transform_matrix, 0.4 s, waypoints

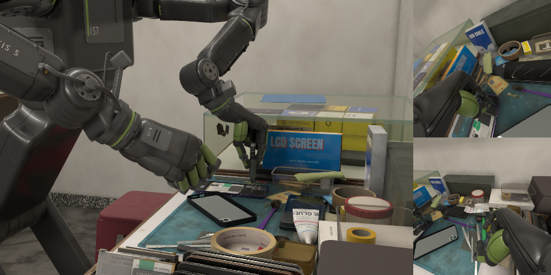R 370 -243 135, 0 65 -76, 100 0 0, 16, tips 17 25 107, 17 69 108, 6 44 74, -10 40 66, -21 39 59. L 409 61 85, 8 -3 -100, -76 -64 -4, 2, tips 17 -34 124, 16 -56 126, 6 -45 62, -10 -44 55, -20 -38 54. Base. Camera 609 -901 349, -29 93 -21, 95 30 -1
right matrix: 0.000 1.000 0.003 0.370 0.764 -0.001 0.645 -0.243 0.645 0.002 -0.764 0.135; gripper: 0.016; thumb: 0.017 0.025 0.107; index: 0.017 0.069 0.108; middle: 0.006 0.044 0.074; ring: -0.010 0.040 0.066; little: -0.021 0.039 0.059
left matrix: 0.641 -0.764 0.076 0.409 -0.764 -0.644 -0.035 0.061 0.076 -0.036 -0.996 0.085; gripper: 0.002; thumb: 0.017 -0.034 0.124; index: 0.016 -0.056 0.126; middle: 0.006 -0.045 0.062; ring: -0.010 -0.044 0.055; little: -0.020 -0.038 0.054
base: 0.000 0.000 0.000

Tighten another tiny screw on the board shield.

right matrix: 0.000 1.000 0.003 0.370 0.764 -0.002 0.645 -0.243 0.645 0.003 -0.764 0.135; middle: 0.006 0.044 0.073; little: -0.021 0.040 0.059
left matrix: 0.608 -0.791 0.074 0.409 -0.791 -0.611 -0.037 0.062 0.074 -0.036 -0.997 0.084; gripper: 0.000; thumb: 0.018 -0.052 0.118; index: 0.020 -0.036 0.118; little: -0.020 -0.038 0.055
